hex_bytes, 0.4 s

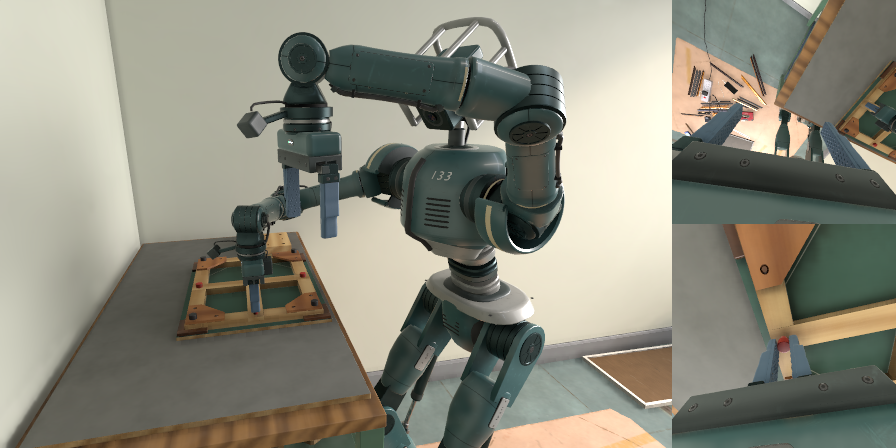R -196 466 932, 0 100 0, -22 0 98, 16. L -39 163 593, 0 100 0, -47 0 88, 110. Base. Camera 529, 0 28 96, 100 1 0

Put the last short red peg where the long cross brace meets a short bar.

800802849800800800FF2800800800800800800000800800800
